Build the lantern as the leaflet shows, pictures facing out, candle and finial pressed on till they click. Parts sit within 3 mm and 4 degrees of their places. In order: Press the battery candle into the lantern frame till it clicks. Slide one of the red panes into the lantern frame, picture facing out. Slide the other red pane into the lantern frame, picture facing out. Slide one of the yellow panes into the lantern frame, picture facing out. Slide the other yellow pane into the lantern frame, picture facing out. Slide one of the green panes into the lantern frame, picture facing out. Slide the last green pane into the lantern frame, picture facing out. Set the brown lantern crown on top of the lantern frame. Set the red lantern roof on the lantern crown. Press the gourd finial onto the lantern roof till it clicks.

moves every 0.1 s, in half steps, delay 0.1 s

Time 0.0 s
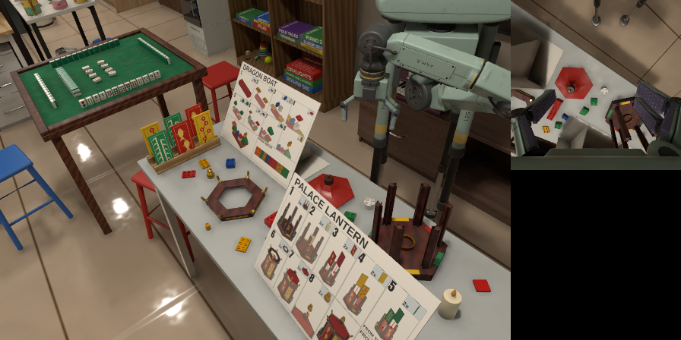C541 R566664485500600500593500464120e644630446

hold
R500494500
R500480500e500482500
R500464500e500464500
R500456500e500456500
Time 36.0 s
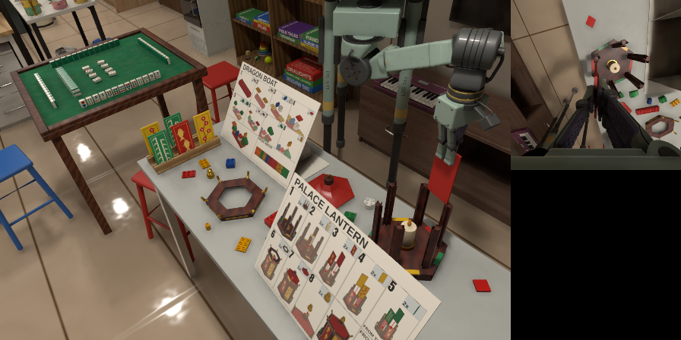C541 R596646422501600500407501462003e633621496

R500518500
R500534500
R500548500
R500564500e519514512
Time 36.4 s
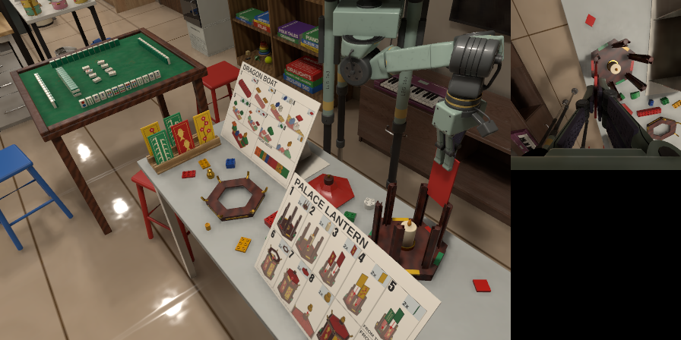C541 R596653422501600500407501462003e635624497

R500574500e519510515
R502576501
R502578501
R500574500
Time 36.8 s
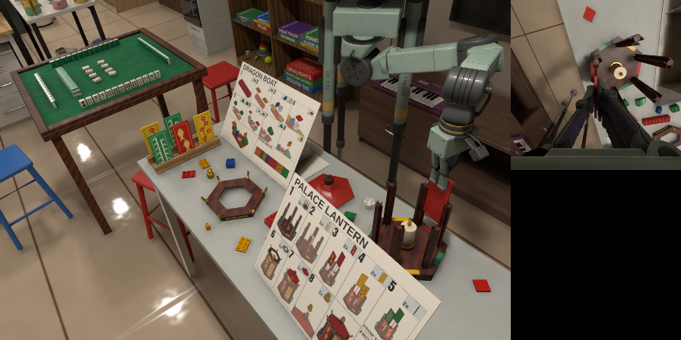C541 R596669422501600500407501462003e639629499

R500562500
R500548500
R500532500
R500520500
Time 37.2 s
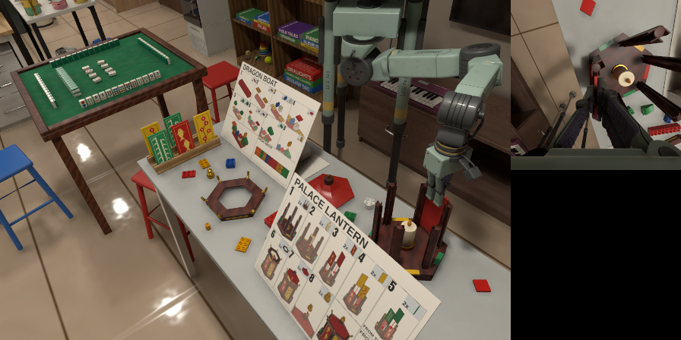C541 R596680422501600500407501462003e641634499

R502514501
hold
R500502500
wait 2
R500500500500500500510
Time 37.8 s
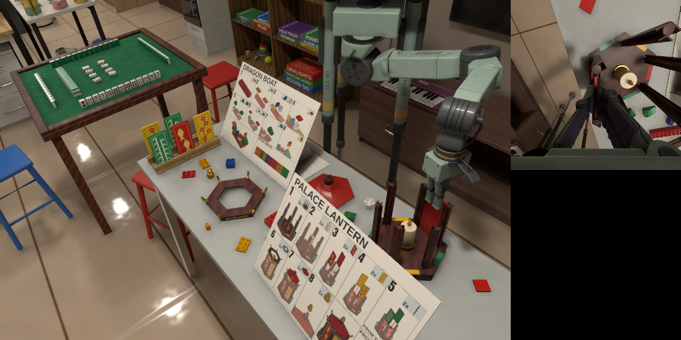C541 R596682422501600500407501462003e642635499

hold
hold
hold
hold
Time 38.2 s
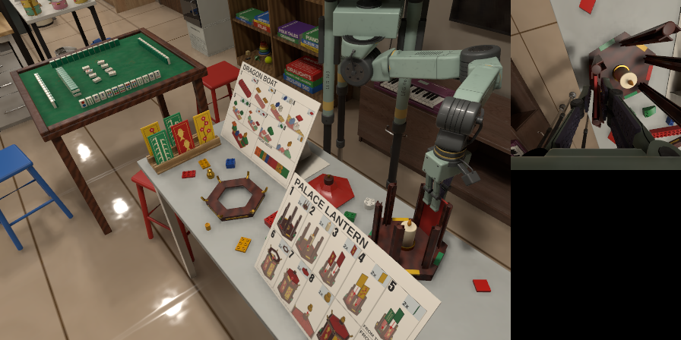C541 R596682422501600500407501462016e642635499

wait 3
R500480500
R498458499
R495432504498500499500
R485422509497502500500
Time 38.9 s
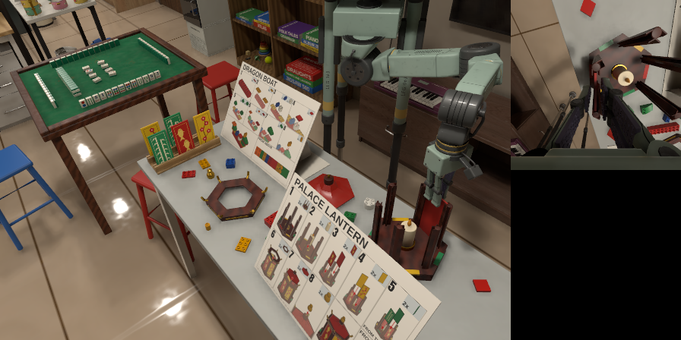C541 R596674423501600500407501462016e640630499

R462434523493508502500
R437462539489514504500
R413482554484520505500
R397490564481524505500e512500514
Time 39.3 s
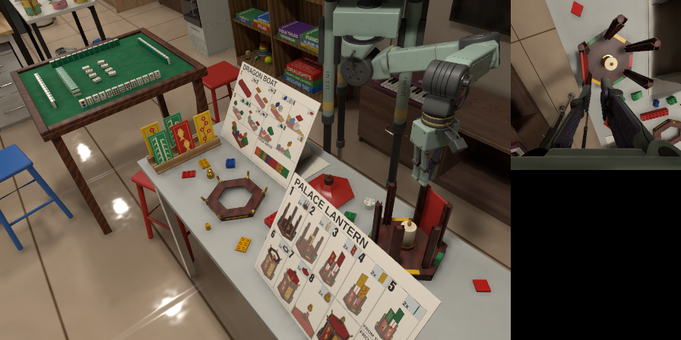C541 R583664430498600491404495471016e641626502

R390494569479524504500e506502505
R388494570481524505500
R388494570484524505500
R389494568485524503500
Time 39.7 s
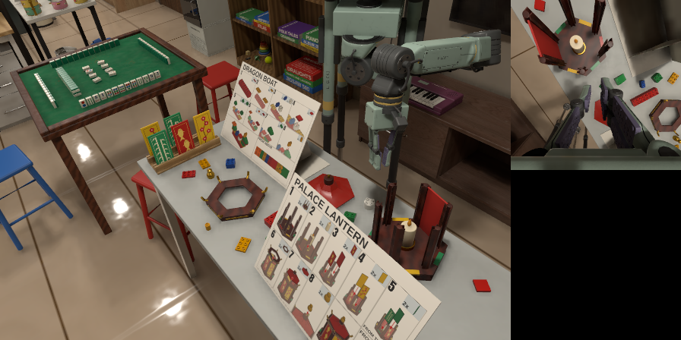C541 R559662445493597477401490490016e640624502

R388494570486524505500
R388494570489524504503e457490461
R389494568494524505500e443514440
R389494568495524504500e433506440
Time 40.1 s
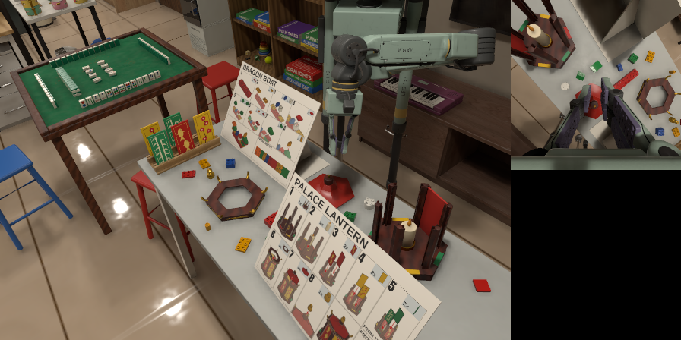C541 R535660460486594470401488509019e631622494

R386494571498524503500e422488447
R387494574498524503500e408504439
R388494573501526506500e401510441
R388496570504526505500e400496456
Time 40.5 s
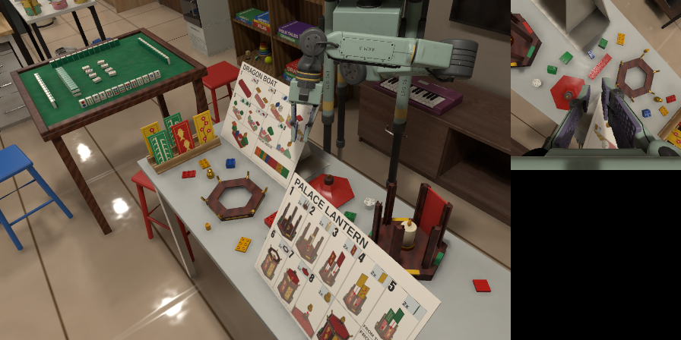C541 R511659475479593471405486526019e612622481

R386494571502526504500e393494462
R389492571502524504500e383512462
R390494569502524504500e380510472
R392494568502524501500e382492489
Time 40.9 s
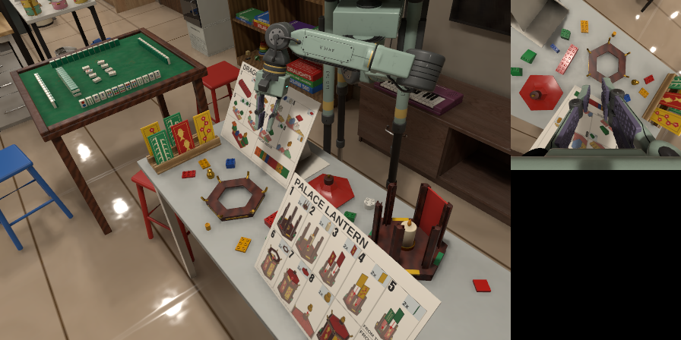C541 R487658491472593477411484543019e586622474

R392494571501524498500e376496497
R395494570502524494500e366512503
R393496569503524492500e364508516
R394494567503522490500e370498531
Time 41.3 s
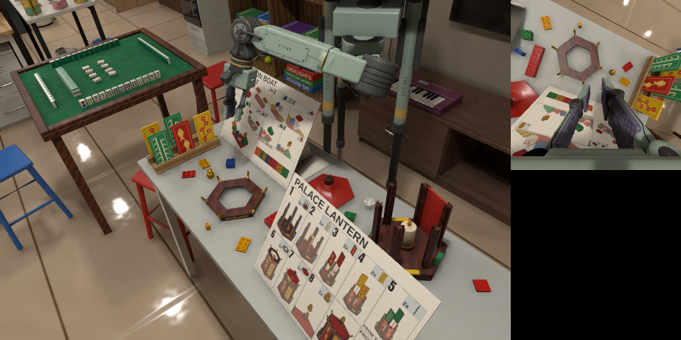C541 R464657506473595484420487558019e558622475

R396492569503522487500
R398494566504522485503
R396494566505522484500
R398496566506522482500
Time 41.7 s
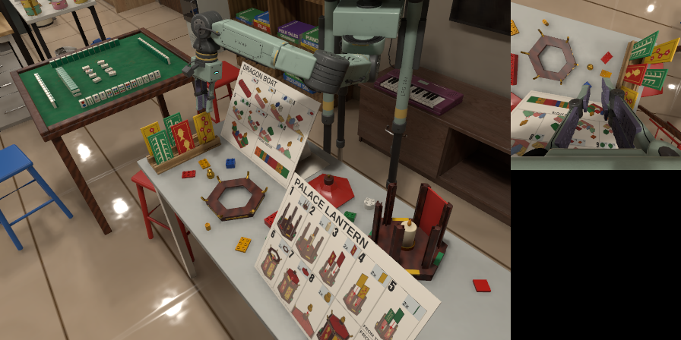C541 R441655520483598491429494570022e530620488

R400494567506522482500
R400494564508522481500
R411500555507520485500
R430508544506516489500
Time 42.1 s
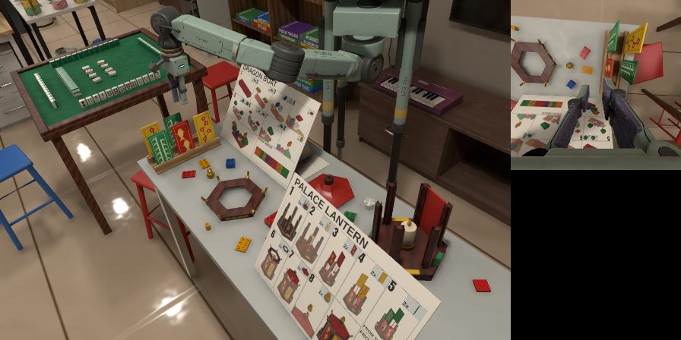C541 R421655534497600499441499580022e505622512

R460522525502508494500
R480532510501504498500
R494524498
R497510498
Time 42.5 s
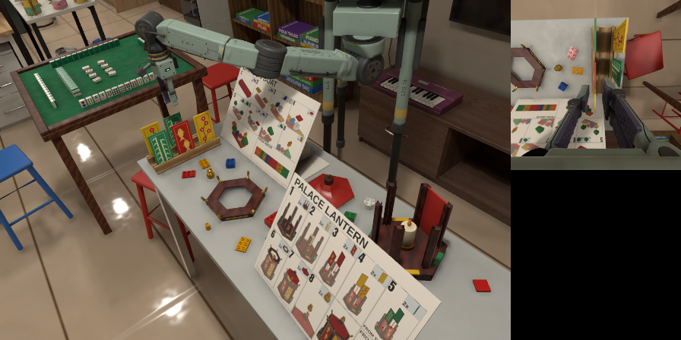C541 R415660538501600500444500583022e499625519

hold
hold
R501500498
hold
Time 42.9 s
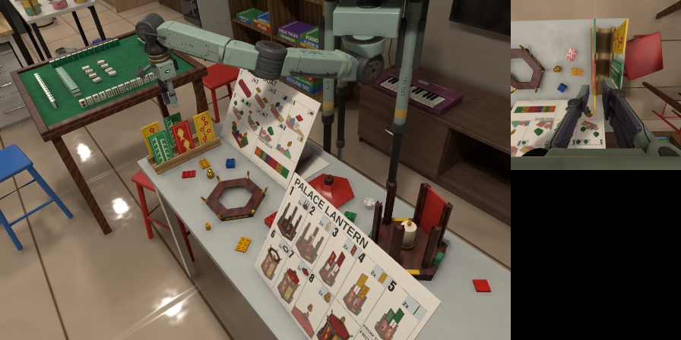C541 R415660538500600500444500583022e499625519

hold
hold
hold
Re505484504
Re509470507
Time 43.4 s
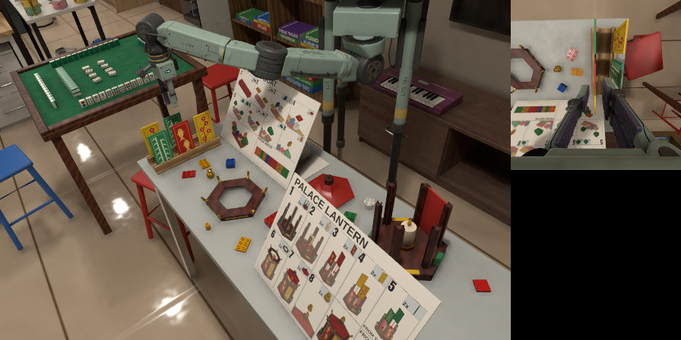C541 R415660538500600500444500583022e500624519

Re508466509
Re508470509
Re509470512
hold
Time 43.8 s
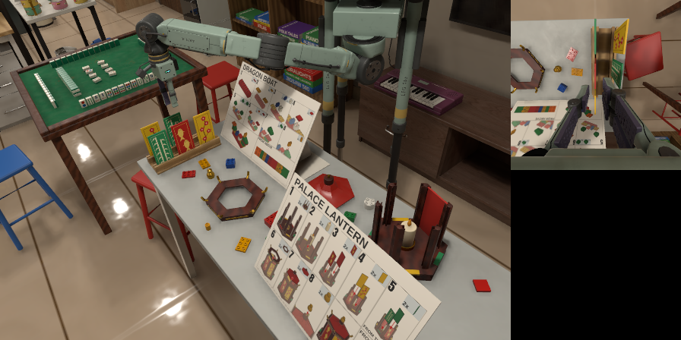C541 R415660538500600500444500583022e502617521

Re504488505
R500500500
hold
hold
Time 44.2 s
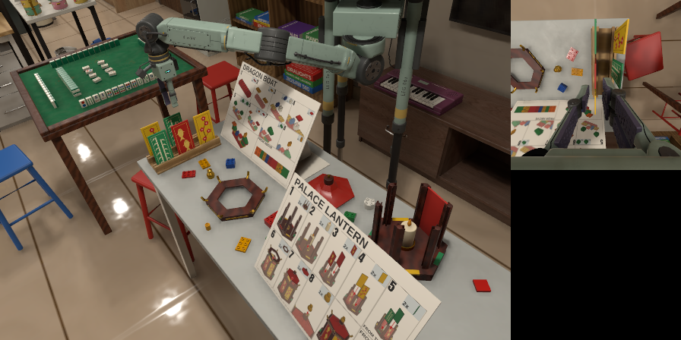C541 R415660538500600500444500583022e502615522

R500516500
R501534498
R501548498
R501554498
R500552500
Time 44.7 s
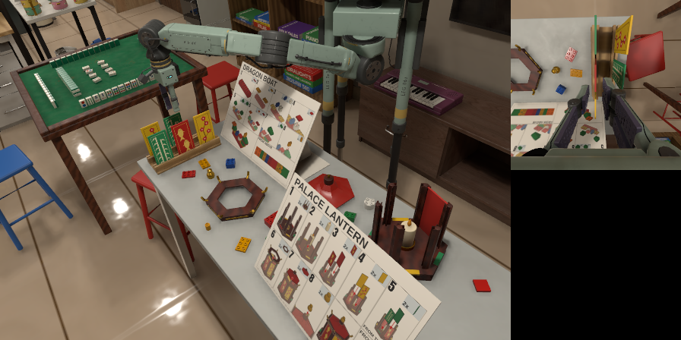C541 R415668537500600500444500583022e503618518

R500540500e498526480
R500520500e497522485
R500508500
hold
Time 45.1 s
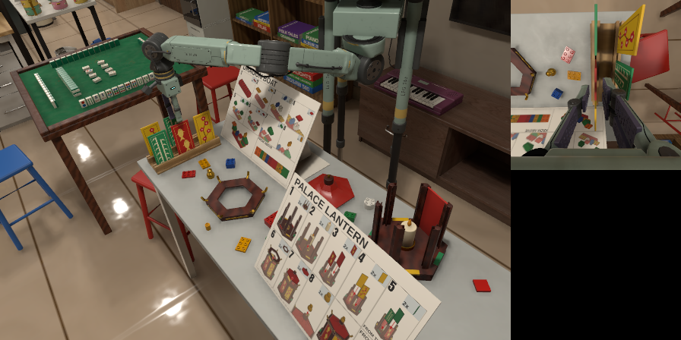C541 R415675537500600500444500583022e502622516

hold
hold
R501512498
R501526498500500500493
R500540500
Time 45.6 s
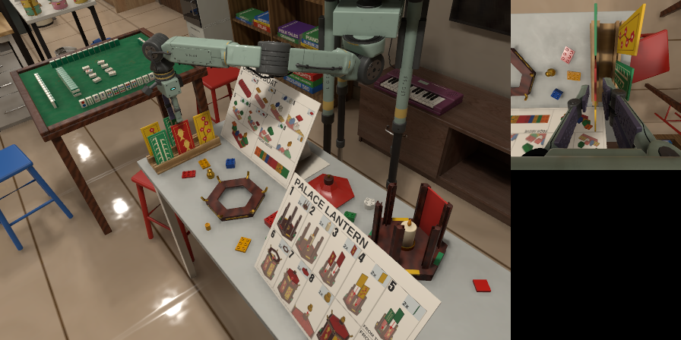C541 R415677537500600500444500583022e503623515

R500544500
R500542500
R498532499
R500518500
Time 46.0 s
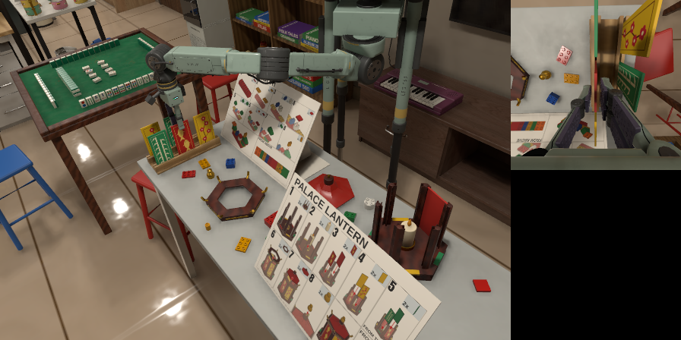C541 R415685537500600500444500583015e502626513

hold
hold
R500500500500500500485
R500500500
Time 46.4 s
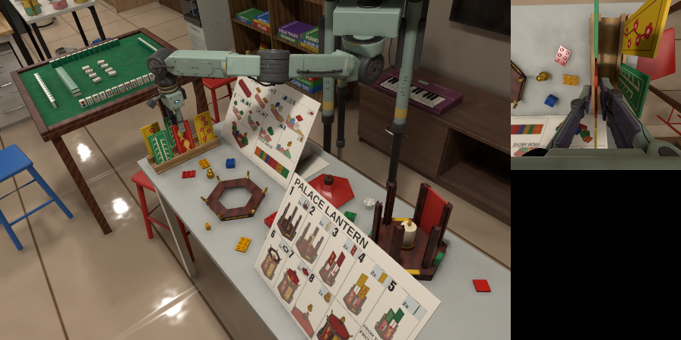C541 R415687537500600500444500583015e502626513

hold
hold
hold
hold
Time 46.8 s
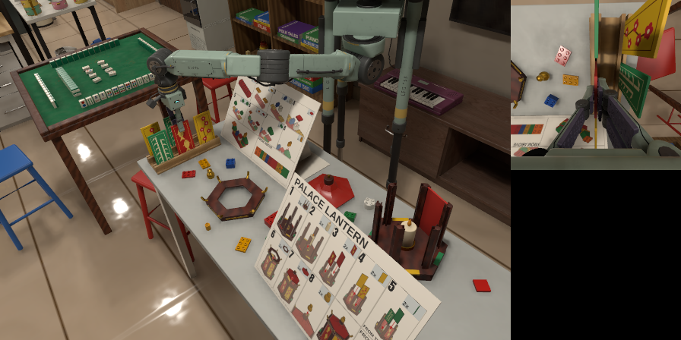C541 R415687537500600500444500583003e502626513

hold
hold
R500480500
R501456498
R508432496499504502500
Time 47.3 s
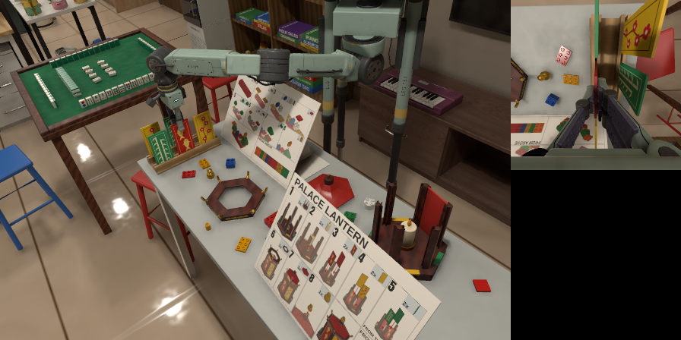C541 R415682537500600500444500583003e503625513

R523426490496508505500e525466484
R552440472494514511500e555478436
R583462455492522514500e583500397
R601472444489530517500e602516382
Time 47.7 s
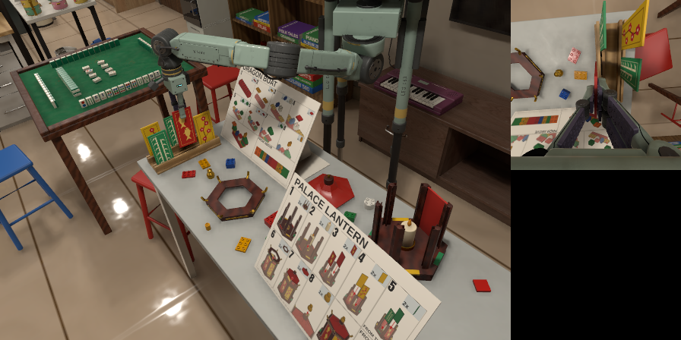C541 R426670532492600496453500588003e514620501

R609474441488532519500e611522389
R615474437487532517500e624510406
R613476436486532512500e626500429
R612476435484532508500e627498444
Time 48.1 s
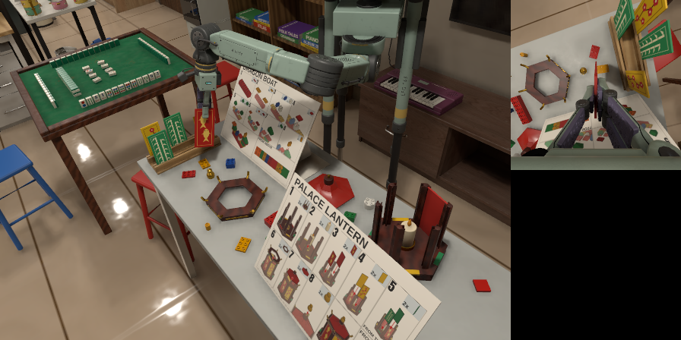C541 R450664519477597489475505597003e541622481

R608478432482532504500e627504454
R609478428480532502500e627510464
R605478427481530498500
R606478423482530494500
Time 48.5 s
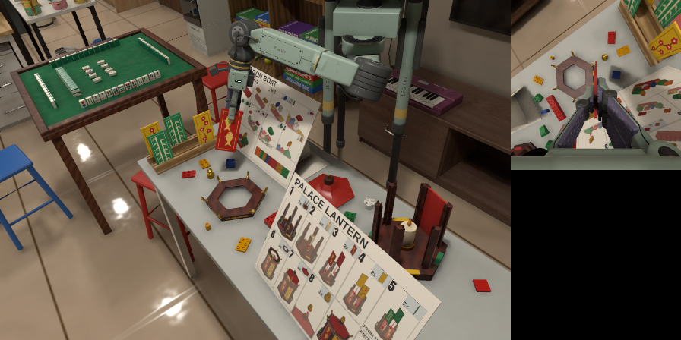C541 R473659504470594482498518598003e568624473

R604476421482530491500e621508495
R603478416481530488500e616506504
R601478416481528485500e604512510
R599478415483528482500
